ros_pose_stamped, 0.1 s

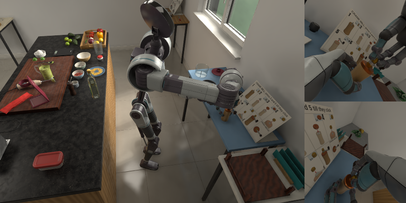R 648 -6 1018, 0 -1 -100, 24 -97 1, 9, tips 21 40 153, 34 70 154, 8 70 154. L 647 2 912, 41 -88 -26, -91 -42 1, 45, tips 22 -24 153, 34 -88 155, 9 -89 155. Base. Camera 217 -1126 2036, -12 71 -69, 99 17 0
right_pose: {position: {x: 0.6484, y: -0.0061, z: 1.0184}, orientation: {x: 0.993, y: 0.121, z: -0.002, w: 0.004}}
right_gripper: {position: 0.0089}
right_thumb: {thumb_x: 0.0211, thumb_y: 0.0404, thumb_z: 0.1529}
right_index: {index_x: 0.0342, index_y: 0.0696, index_z: 0.1541}
right_middle: {middle_x: 0.0085, middle_y: 0.0698, middle_z: 0.1541}
left_pose: {position: {x: 0.6467, y: 0.0015, z: 0.9121}, orientation: {x: 0.670, y: -0.426, z: 0.512, w: 0.329}}
left_gripper: {position: 0.0445}
left_thumb: {thumb_x: 0.0221, thumb_y: -0.0239, thumb_z: 0.1533}
left_index: {index_x: 0.0342, index_y: -0.0884, index_z: 0.1548}
left_middle: {middle_x: 0.0088, middle_y: -0.0892, middle_z: 0.1546}
base: {forward: 0.0000, left: 0.0000, turn_left: 0.000}

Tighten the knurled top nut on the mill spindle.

right_pose: {position: {x: 0.6484, y: -0.0061, z: 1.0194}, orientation: {x: 0.992, y: 0.130, z: -0.002, w: 0.004}}
right_gripper: {position: 0.0000}
right_thumb: {thumb_x: 0.0221, thumb_y: 0.0444, thumb_z: 0.1519}
right_index: {index_x: 0.0332, index_y: 0.0666, index_z: 0.1531}
right_middle: {middle_x: 0.0085, middle_y: 0.0678, middle_z: 0.1531}
left_pose: {position: {x: 0.6466, y: 0.0020, z: 0.9121}, orientation: {x: 0.670, y: -0.425, z: 0.512, w: 0.330}}
left_gripper: {position: 0.0300}
left_thumb: {thumb_x: 0.0255, thumb_y: -0.0595, thumb_z: 0.1434}
left_index: {index_x: 0.0315, index_y: -0.0702, index_z: 0.1496}
left_middle: {middle_x: 0.0080, middle_y: -0.0719, middle_z: 0.1493}
base: {forward: 0.0000, left: 0.0001, turn_left: 0.000}
